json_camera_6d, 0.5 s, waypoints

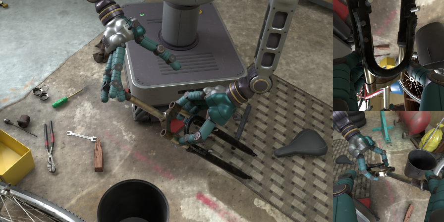R -58 -113 1268, 52 85 7, -74 49 -47, 202, tips 0 -119 232, 37 164 207, 0 129 229, -37 168 202. L 65 61 1384, -71 48 52, 3 75 -66, 90, tips 0 62 231, 37 -55 234, 0 -56 234, -37 -62 234. Camera 1402, 7 -64 -76
{"right": {"position": [-0.058, -0.113, 1.268], "rotation": [0.431, -0.190, -0.882, -0.738, 0.488, -0.466], "gripper": 0.202, "thumb": [0.000, -0.119, 0.232], "index": [0.037, 0.164, 0.207], "middle": [0.000, 0.129, 0.229], "ring": [-0.037, 0.168, 0.202]}, "left": {"position": [0.065, 0.061, 1.384], "rotation": [0.706, 0.447, 0.550, 0.035, 0.753, -0.657], "gripper": 0.090, "thumb": [0.000, 0.062, 0.231], "index": [0.037, -0.055, 0.234], "middle": [0.000, -0.056, 0.234], "ring": [-0.037, -0.062, 0.234]}}

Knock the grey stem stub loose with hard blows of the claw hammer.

{"right": {"position": [-0.062, -0.115, 1.267], "rotation": [0.501, -0.167, -0.849, -0.736, 0.434, -0.520], "gripper": 0.202, "thumb": [0.000, -0.119, 0.232], "index": [0.037, 0.164, 0.207], "middle": [0.000, 0.135, 0.226], "ring": [-0.037, 0.166, 0.204]}, "left": {"position": [0.065, 0.060, 1.383], "rotation": [0.707, 0.436, 0.556, 0.036, 0.764, -0.644], "gripper": 0.072, "thumb": [0.000, 0.048, 0.230], "index": [0.037, -0.048, 0.233], "middle": [0.000, -0.048, 0.233], "ring": [-0.037, -0.053, 0.234]}}
